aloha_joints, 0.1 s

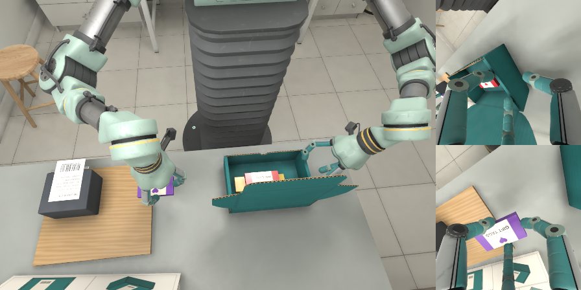R joints 55 40 -52 99 114 -134 63, 503 -255 109, 0 0 -100, 84 54 0, 52, tips 0 -35 147, 28 16 146, -30 17 147. L joints 44 41 -48 99 109 -98 -17, 485 160 76, 1 -48 -88, -1 88 -48, 58, tips 0 37 146, 32 -19 146, -32 -19 147. Torso joints 434. Base. Camera 708 -139 697, -46 5 -89, 10 100 1
[0.776, 0.713, -0.838, 1.724, 1.900, -1.712, -0.298, 0.41, 0.000, 0.037, 0.146, 0.032, -0.019, 0.146, -0.032, -0.019, 0.147, 0.957, 0.695, -0.912, 1.722, 1.995, -2.335, 1.107, 0.36, 0.000, -0.035, 0.147, 0.028, 0.016, 0.146, -0.030, 0.017, 0.147, 0.434, 0.000, 0.000, 0.000]

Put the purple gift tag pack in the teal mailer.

[0.774, 0.708, -0.845, 1.719, 1.889, -1.716, -0.296, 0.39, 0.000, 0.037, 0.146, 0.031, -0.014, 0.146, -0.032, -0.017, 0.147, 1.010, 0.605, -1.024, 1.793, 2.020, -2.339, 1.312, 0.26, 0.000, -0.020, 0.142, 0.014, 0.008, 0.141, -0.014, 0.004, 0.140, 0.433, 0.000, 0.000, 0.000]
